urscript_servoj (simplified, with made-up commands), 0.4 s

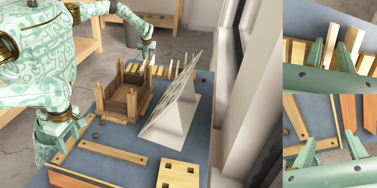R joints 123 72 -120 117 -117 97 13, 421 -362 155, 0 -1 -100, -1 -100 1, 56. L joints 95 75 -104 102 104 -95 -26, 437 477 65, -2 21 -98, 100 9 -1, 27. Torso joints 294. Base. Camera 774 -705 682, -24 76 -60, 95 30 0
right: servoj([2.1488, 1.2633, -2.0893, 2.0419, -2.0349, 1.6987, 0.2328])
right: rq_move(126)
left: servoj([1.6572, 1.3023, -1.8177, 1.7734, 1.8074, -1.6647, -0.4511])
left: rq_move(192)
set_torso([0.294])
set_base([0.000, 0.000, 0.0000])

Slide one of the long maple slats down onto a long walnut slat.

left: servoj([1.6565, 1.3064, -1.8165, 1.7780, 1.8061, -1.6615, -0.4518])
left: rq_move(255)
